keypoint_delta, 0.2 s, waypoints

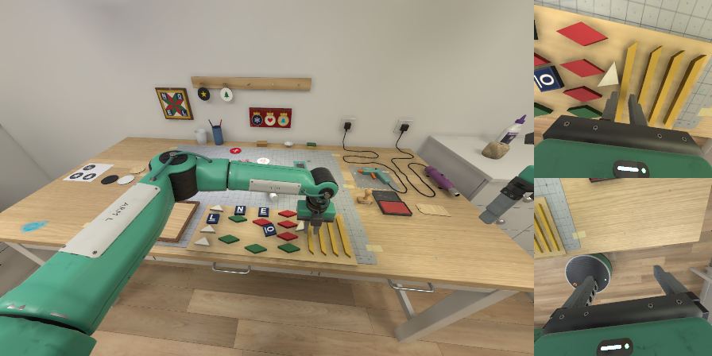R 534 301 249, 0 100 0, 100 0 -3, 110. L 150 520 380, 0 100 1, 100 0 -10, 21. Base. Camera 563, 0 61 79, 100 0 0

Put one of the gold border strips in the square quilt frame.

R500500500 L501509500498500500498500500 B500500500
